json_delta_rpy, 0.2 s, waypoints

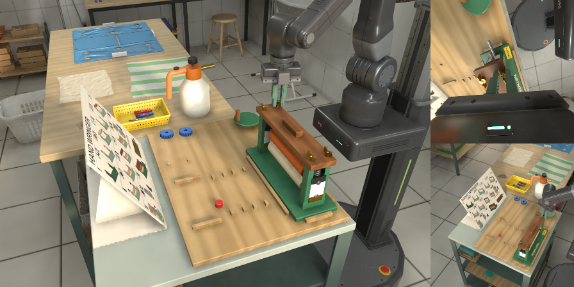R 403 26 208, 0 0 -100, -97 24 0, 13. Base. Camera 873 911 741, -24 -79 -57, -95 30 -2

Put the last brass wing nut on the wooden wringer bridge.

{"arm": {"position": {"x": -0.3, "y": -0.4, "z": -1.3}, "grip": 0.25}, "base": {"forward": 0.0, "left": 0.1, "turn_left": 0.0}}
